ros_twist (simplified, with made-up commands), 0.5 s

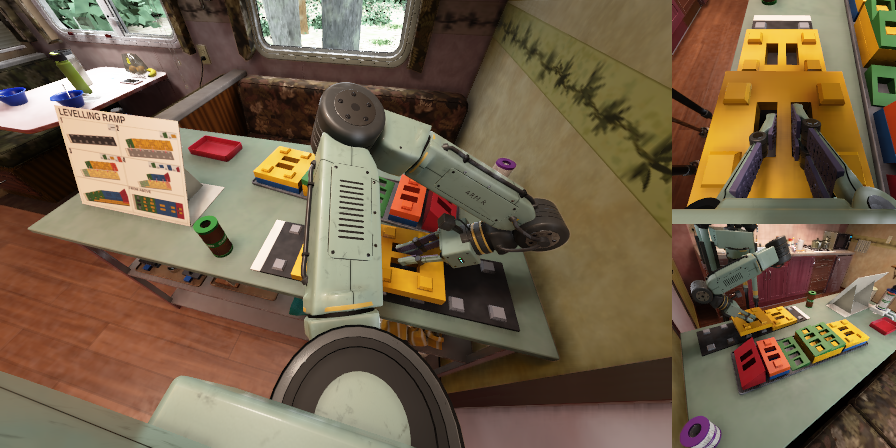R 554 -78 78, 1 72 -69, 100 0 0, 17. Base. Head 14 50. Camera 231 18 543, 62 15 -77, 24 -97 0

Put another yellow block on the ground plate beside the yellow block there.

twist: {linear: {x: -0.004, y: -0.004, z: -0.010}, angular: {x: 0.00, y: 0.00, z: 0.00}}
gripper: {position: 0.000}
cmd_vel: {linear: {x: 0.000, y: 0.000}, angular: {z: 0.000}}
head: {pan: 0.00, tilt: 0.00}
